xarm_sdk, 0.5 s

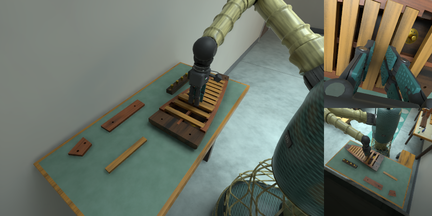R 525 -171 85, 1 4 -100, 35 94 4, 23. Base. Camera 492 467 587, 22 -71 -67, -96 -29 0
arm.set_servo_cartesian([525.1, -170.8, 85.4, 177.9, -0.2, 159.6])
arm.set_gripper_position(177)
base.move(0.0, 0.0, 0.0)

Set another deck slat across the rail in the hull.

arm.set_servo_cartesian([525.4, -170.7, 75.4, 177.9, -0.2, 159.6])
arm.set_gripper_position(0)
base.move(0.1, 0.1, 0.0)
